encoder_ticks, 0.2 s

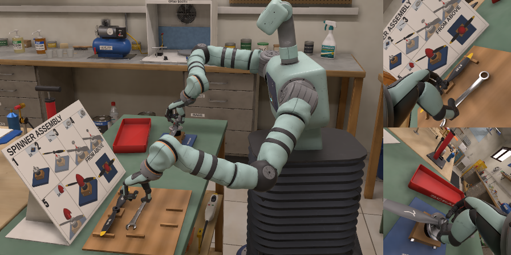R joints 101 41 -85 113 102 -121 164, 497 -68 86, 0 0 -100, 88 -48 1, 7, tips 14 25 91, 15 53 92, 6 36 62. L joints 37 50 11 79 82 -94 13, 588 466 47, 1 0 -100, -98 19 -1, 14, tips 14 -20 91, 14 -58 91, 5 -37 62. Torso joints 200. Base. Camera 416 1499 683, 1 -93 -36, -100 0 -1
3200,2516,1082,3331,3214,667,3909,7,14,25,91,15,53,92,6,36,62,2464,2622,2171,2947,2986,976,2199,14,14,-20,91,14,-58,91,5,-37,62,200,0,0,2048

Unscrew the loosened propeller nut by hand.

3182,2526,1098,3344,3182,681,3861,6,14,22,91,16,48,92,6,37,62,2465,2622,2170,2947,2985,976,2199,15,14,-20,91,15,-58,92,5,-37,62,200,0,0,2048
